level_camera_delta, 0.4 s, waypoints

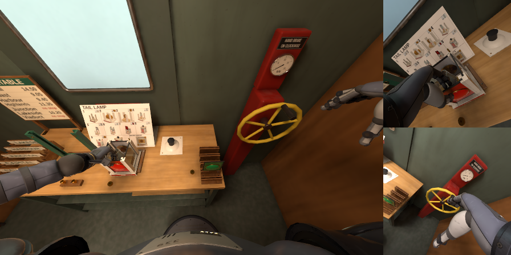R 387 237 221, 0 100 0, -5 0 100, 96, tips 15 -12 123, 21 106 124, 4 106 125, -13 107 122, -28 104 102. L -402 606 291, 0 100 2, 6 2 -100, 19, tips 15 -30 124, 24 -64 126, 6 -63 125, -10 -41 62, -22 -40 57. Base. Camera 769, 0 76 65, 100 0 0

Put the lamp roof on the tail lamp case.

R500500500t500500500i500500500 L502470501500500500533t500520500i500480499m500479500r500500503l500500501 B500500500
